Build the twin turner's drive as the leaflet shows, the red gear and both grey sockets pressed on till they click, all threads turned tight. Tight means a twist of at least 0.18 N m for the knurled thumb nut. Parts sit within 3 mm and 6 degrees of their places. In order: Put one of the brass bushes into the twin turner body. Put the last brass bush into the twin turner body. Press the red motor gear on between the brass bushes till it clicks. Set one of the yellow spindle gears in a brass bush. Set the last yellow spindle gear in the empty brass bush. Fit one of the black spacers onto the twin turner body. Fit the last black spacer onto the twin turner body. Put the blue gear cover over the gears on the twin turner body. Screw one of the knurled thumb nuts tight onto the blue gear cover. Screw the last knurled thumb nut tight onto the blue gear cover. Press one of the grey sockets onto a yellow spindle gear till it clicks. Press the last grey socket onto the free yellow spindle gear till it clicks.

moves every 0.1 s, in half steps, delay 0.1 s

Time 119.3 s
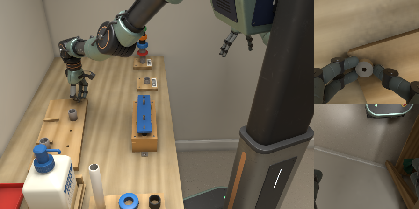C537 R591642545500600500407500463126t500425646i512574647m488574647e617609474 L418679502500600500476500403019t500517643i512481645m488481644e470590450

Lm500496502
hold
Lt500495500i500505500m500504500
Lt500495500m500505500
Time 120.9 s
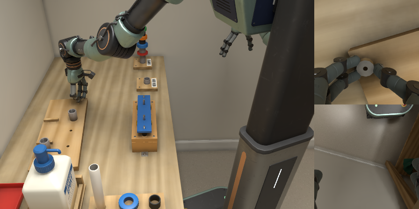C537 R591642545500600500407500463126t500425646i512574647m488574647e617609474 L418678502500600500476500403017t500517646i512483647m488484647e470591448

L548450457500480500500
L568456440501470498500t500489495i500510496m500507497
L580466430501464498500t500488495i500511496m500508497
L585472428501462498500t500486495i500512496m500509497
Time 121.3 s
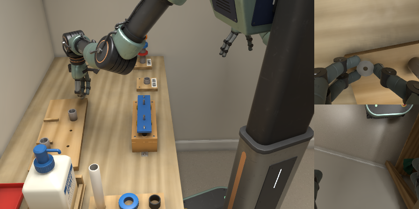C537 R591642545500600500407500463126t500425646i512574647m488574647e617609474 L428668493500600501492501400016t500517645i512483647m488485647e472595423

L586476429501462498500m500509497
L585478431501462498500t500487495
L583480429500462500500
L585482428500462500500
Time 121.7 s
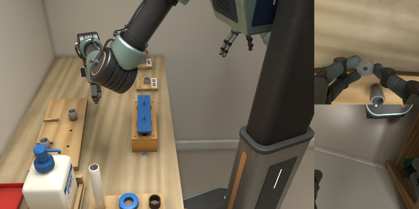C537 R591642545500600500407500463126t500425646i512574647m488574647e617609474 L443664480500600501515501401016t500517645i512483647m488485647e472592406

L586482426501462498500
L585480428501462498500t500488495m500508497
L585480428501460498500t500490496i500511496m500507497
L583482429500462500500i500510497
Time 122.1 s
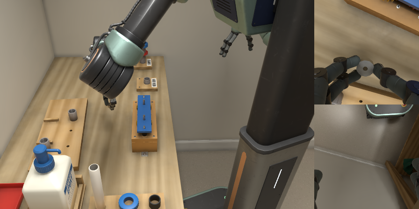C537 R591642545500600500407500463126t500425646i512574647m488574647e617609474 L461660463499600502544502410016t500517645i512483647m488485646e471578384

L582482428500462500500t500491497m500506498
L585482428500462500500
L583484429500462500500
L580488430500464500500
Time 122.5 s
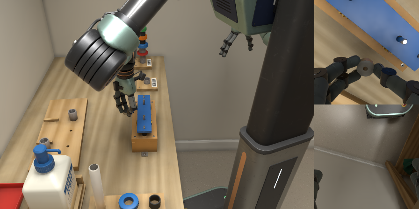C537 R591642545500600500407500463126t500425646i512574647m488574647e617609474 L478657448498600502566502425017t500517646i512483647m488485646e471566374

L567494442501470498500
L551502457500480500500
L531506474500490500500
L515504489498496499500
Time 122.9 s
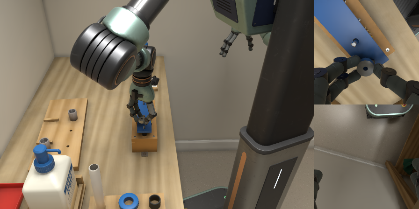C537 R591642545500600500407500463126t500425646i512574647m488574647e617609474 L490656437498600502578503438017t500517646i512483647m488485646e480563365

hold
L499498502
hold
hold
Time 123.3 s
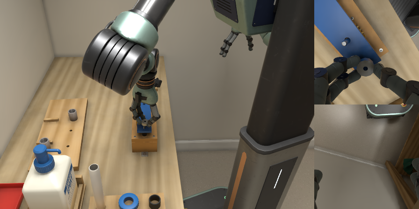C537 R591642545500600500407500463126t500425646i512574647m488574647e617609474 L490657436498600501579502439017t500517646i512483647m488485646e480563365

hold
Lt500488495i500511496m500508497
L500500497498500499500t500487495
L497504497i500512496
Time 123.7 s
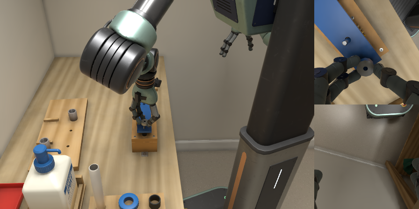C537 R591642545500600500407500463126t500425646i512574647m488574647e617609474 L490657436499600501579502439016t500517646i512483647m488485646e480563365

L498506499
L501508498
L504506498
L503504500
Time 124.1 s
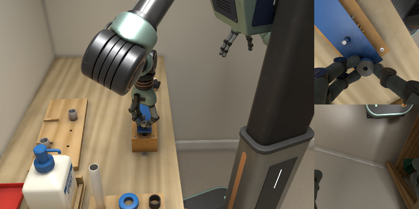C537 R591642545500600500407500463126t500425646i512574647m488574647e617609474 L490658436499600500579501439016t500517646i512483647m488485646e480564366

L503504500
L501506498
L500506500
L500504500
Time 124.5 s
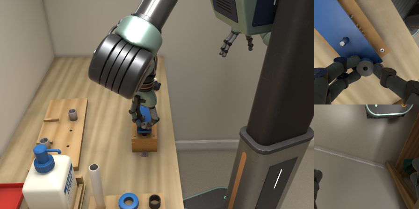C537 R591642545500600500407500463126t500425646i512574647m488574647e617609474 L490660436499600500579501439016t500517646i512483647m488485646e483566365

L503502500
hold
Lt500486494i500513495m500509497
Lt500484493i500514494m500511496
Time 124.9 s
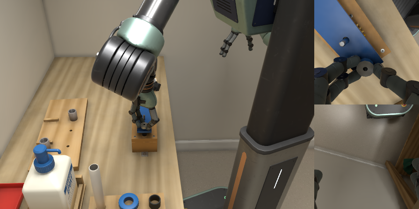C537 R591642545500600500407500463126t500425646i512574647m488574647e617609474 L490660436499600500579501439016t500517645i512483647m488485646e484567365

L503498500t500483493i500515494
hold
Lt500484493
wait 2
L501498498500544500500t500488495i500512496m500508497
L498498499500588500500t500490496i500510497m500507498
L498498499500614500500m500506498
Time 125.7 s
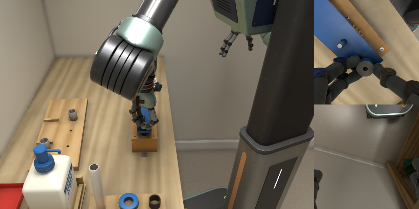C537 R591642545500600500407500463126t500425646i512574647m488574647e617609474 L490660436499600501566501425016t500517645i512483647m488485646e484566365

L497498500500614500500t500491497i500510497
L497498500499614502500i500509497m500505499
L497500500499614502500t500491497
L499500502499612502500t500490496i500510496m500505498
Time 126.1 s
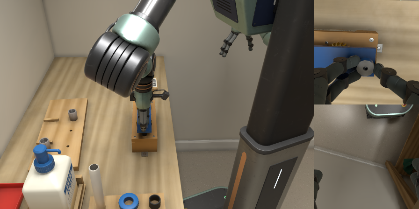C537 R592642545500600500407500463126t500425646i512574647m488574647e617609474 L489660436500600501483501401016t500517646i512483647m488485647e482565366

L497500503499614502500t500489496m500506498
L497498503499612502500t500488495i500512496m500507497
L497498503500614500500
L499500504500614500500t500489496
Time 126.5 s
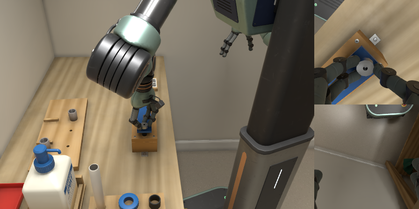C537 R592642545500600500407500463126t500425646i512574647m488574647e617609474 L489660436500600500418500442016t500517645i512482647m488485646e482566366

L499500504500616500500
L499498504499614502500
L500498506500614503500
L502498504502614501500
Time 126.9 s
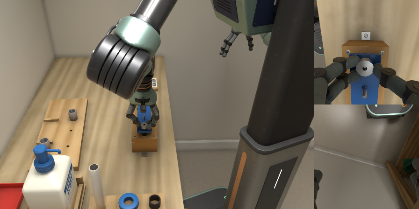C537 R592642545500600500407500463126t500425646i512574647m488574647e617609474 L489660437500600500402500519016t500516645i512482647m488484646e483567366

L502498504500614500500
L503500505500612500500
L503498505500614503500
L505498504502616501500
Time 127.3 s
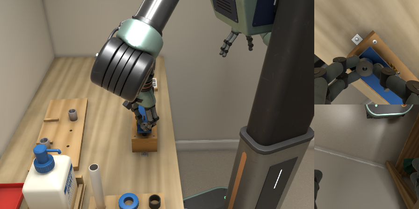C537 R591642545500600500407500463126t500425646i512574647m488574647e617609474 L490660437500600500437500577016t500516645i512482647m488484646e484568366

L505498504502606501500
L503498503500568500500
L502498504500528500500
hold
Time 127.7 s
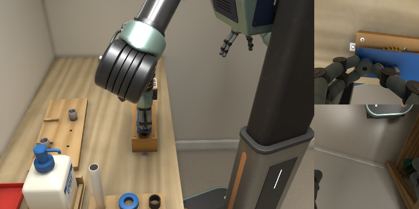C537 R591642545500600500407500463126t500425646i512574647m488574647e617609474 L490660437500600500492500600016t500516645i512482647m488484646e485569365

hold
L502498501500500500500
hold
hold
hold
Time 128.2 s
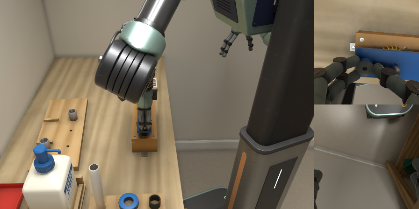C537 R591642545500600500407500463126t500425646i512574647m488574647e617609474 L490660437500600499493501600016t500516645i512482647m488484646e485569366

Lt500492497i500511497m500507498
Lt500496499i500505499m500503499
Lt500501500i500499500m500499500
Lt500502500i500498500m500498500
Lt500503500i500497500m500497500
Lt500504500i500497500m500496500
L501500498i500497500
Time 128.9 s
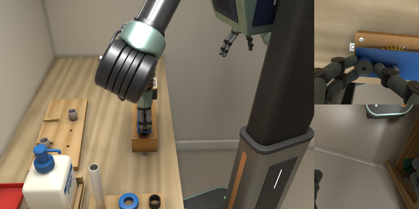C537 R591642545500600500407500463126t500425646i512574647m488574647e617609474 L490660437500600499493501600022t500519646i512479648m488481647e485569366

hold
Lt500502500i500500499
hold
L501498498500498500500i500501499
L500498500502466501500
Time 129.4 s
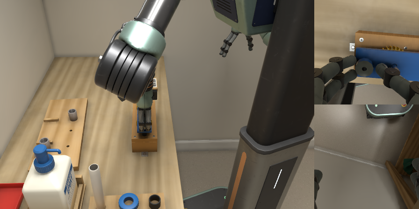C537 R591642545500600500407500463126t500425646i512574647m488574647e617609474 L490660437500600499493501600027t500522646i512478647m488479647e485569366

L500498500502428501500
L500498500502400501500
L498498499503388500500
L498498499501380498500
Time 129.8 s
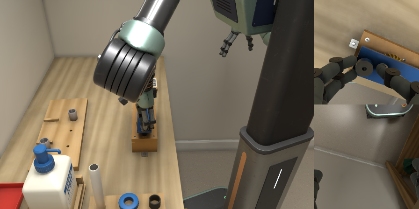C537 R591642545500600500407500463126t500425646i512574647m488574647e617609474 L490660437500600500453500589027t500523646i512478646m488479647e485568366

L498498496500382500500
L500498497500380500500
L503498497500378500500
L503498497501380498500
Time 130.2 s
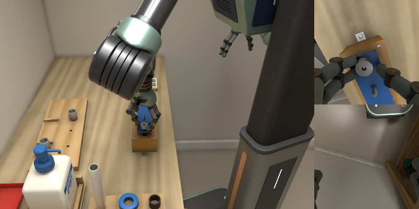C537 R591642545500600500407500463126t500425646i512574647m488574647e617609474 L489660437500600500403499525027t500523646i512478646m488479647e483567366

L501498498500380500500
L501498498500380500500
L503500500500380500500
L504500498501380498500
